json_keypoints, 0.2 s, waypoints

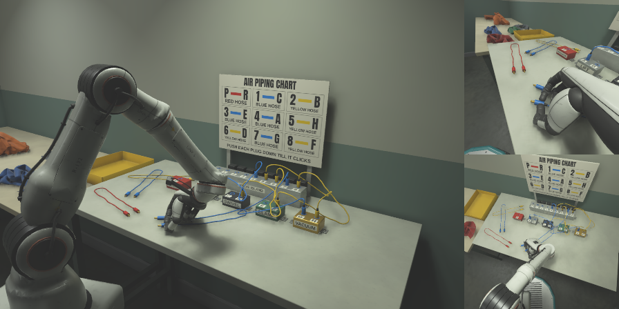R 508 -81 -3, -19 46 -87, 92 38 0, 0, tips 26 51 154, 28 79 156, 9 61 92, -14 58 83, -30 58 75. Base. Camera -461 -540 596, 93 22 -30, 24 -97 1
{"arm": {"points": [530.9, -135.4, 101.5, 499.2, -84.6, -2.9, 517.6, -76.9, -2.9], "thumb": [25.8, 51.5, 153.5], "index": [28.2, 79.0, 155.5], "middle": [9.4, 61.3, 92.3], "ring": [-13.8, 58.1, 82.5], "little": [-30.5, 58.2, 74.5]}, "base": [0.0, 0.0, 0.000]}

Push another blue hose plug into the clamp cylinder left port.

{"arm": {"points": [529.4, -135.6, 114.6, 500.1, -85.9, 8.9, 518.5, -78.3, 9.3], "thumb": [26.2, 65.4, 146.9], "index": [29.0, 67.1, 148.4], "middle": [9.4, 62.4, 90.6], "ring": [-13.9, 58.7, 81.1], "little": [-30.4, 58.9, 72.4]}, "base": [0.1, 0.1, 0.000]}
